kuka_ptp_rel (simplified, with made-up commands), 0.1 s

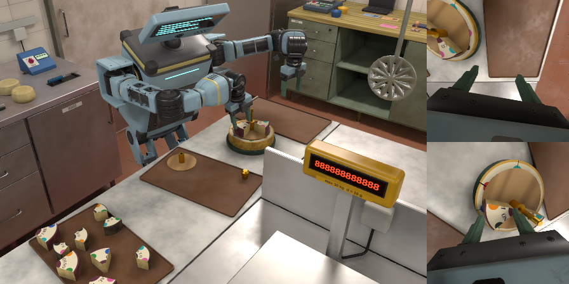R joints 115 -2 -89 95 90 -80 101, 383 139 120, 2 20 -98, 7 98 21, 61. L joints 125 71 -85 110 101 -105 40, 427 384 212, 0 0 -100, 1 100 0, 81. Torso joints 445. Base. Camera 1514 -895 1003, -66 52 -54, 62 79 -1

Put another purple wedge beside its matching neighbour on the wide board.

R: PTP_REL {A1 1.03, A2 2.10, A3 0.50, A4 2.04, A5 0.96, A6 -0.43, A7 0.74}
R: GRIP(78.5)
L: PTP_REL {A1 0.10, A2 0.01, A3 0.06, A4 -0.01, A5 0.05, A6 -0.08, A7 0.00}
